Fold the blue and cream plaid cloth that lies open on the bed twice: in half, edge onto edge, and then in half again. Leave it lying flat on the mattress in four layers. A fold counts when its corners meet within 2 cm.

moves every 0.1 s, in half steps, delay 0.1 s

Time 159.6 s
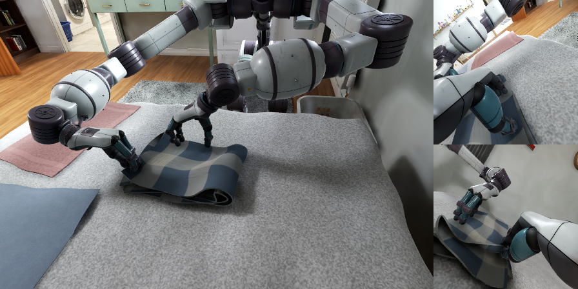C539 R437621380551585485581447476000t522547654i531566656m506564654e408587498 L477626414500600500596500471076t522490653i530396655m505391655e611557422

L493454500t499497500i500502500m500503500e496468498
L480452503498498494500t499497500i500503500m500504500e473460497
L463450507495498486500t500499500m500505500e442446498
L450458510492498479500t500497500i500503500e417436502
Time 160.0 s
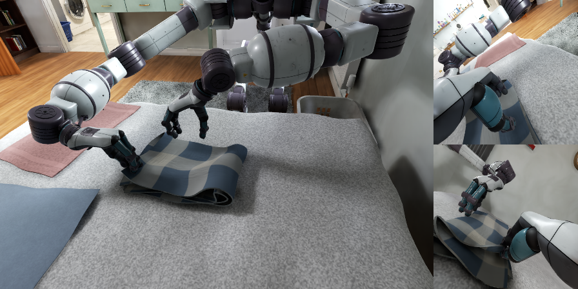C539 R437621380551585485581447476000t522547654i531566656m506564654e408587498 L473616414504600498596495472066t521484653i530400655m506397654e606549422

R498502501 L447472509490498473500t500497500i500503500m500505500
L449486508490498473500t500496500i500504500m500505500
Rm500495498 L450492507489498476500m500501500
L452498508490498480500t500492499i500506499m500502499
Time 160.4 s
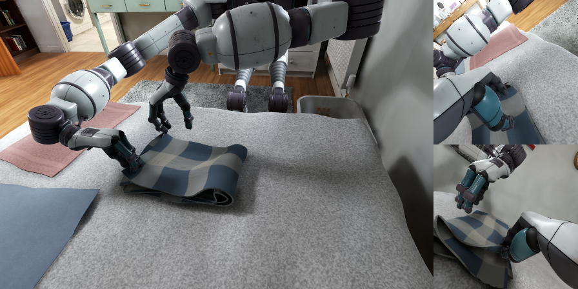C539 R437621380551585485581447476000t522547654i531566656m506564654e408587498 L463612416523597492593475474057t521480653i529404655m506403654e585538424

R500498500 L453502510493498483500t500499500i500502500m500503500e418474520
L460506510495498489500i500501500m500501500
L468504506496500495500t500496500i500504500m500502500
L481506504498500497500t500499500i500501500m500501500
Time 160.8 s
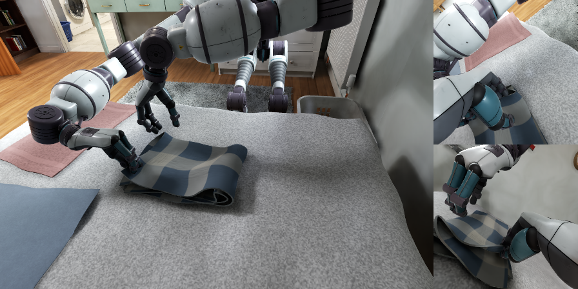C539 R437621380551585485581447476000t522547654i531566656m506563654e409587498 L455613417532594488591466477052t521478653i529407655m506404654e571535428

Lt500498500i500502500
Lt500502500i500498500m500502500
hold
hold
